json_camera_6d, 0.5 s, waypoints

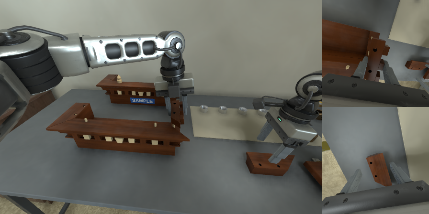R 328 124 420, -9 82 56, 19 -54 82, 76. L 55 14 459, 16 83 53, 98 -7 -17, 39. Base. Head 6 34. Camera 1239, 0 -83 -56
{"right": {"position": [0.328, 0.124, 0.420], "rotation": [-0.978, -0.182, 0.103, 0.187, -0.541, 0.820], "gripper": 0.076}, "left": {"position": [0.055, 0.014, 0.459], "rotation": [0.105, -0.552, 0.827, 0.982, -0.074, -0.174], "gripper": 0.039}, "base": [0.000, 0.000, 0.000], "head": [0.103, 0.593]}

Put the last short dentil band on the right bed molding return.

{"right": {"position": [0.340, 0.131, 0.425], "rotation": [-0.995, -0.056, 0.083, 0.100, -0.558, 0.824], "gripper": 0.076}, "left": {"position": [0.057, 0.021, 0.477], "rotation": [0.105, -0.557, 0.824, 0.994, 0.027, -0.109], "gripper": 0.029}, "base": [0.000, 0.000, 0.000], "head": [0.101, 0.594]}
